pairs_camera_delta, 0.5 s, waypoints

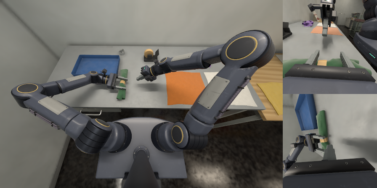R -22 -110 677, -74 24 63, 67 39 63, 0. L -119 -76 701, 97 19 18, -9 89 -45, 70. Base. Head 0 63. Camera 1488, 0 -45 -89

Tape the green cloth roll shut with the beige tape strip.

R: position x=+0 y=+0 z=+0 | L: position x=+19 y=+4 z=+2 rotation rx=+0.3 ry=-0.1 rz=+0.0 grip=+1 | base forward=+0 left=+0 turn_left=+0.0
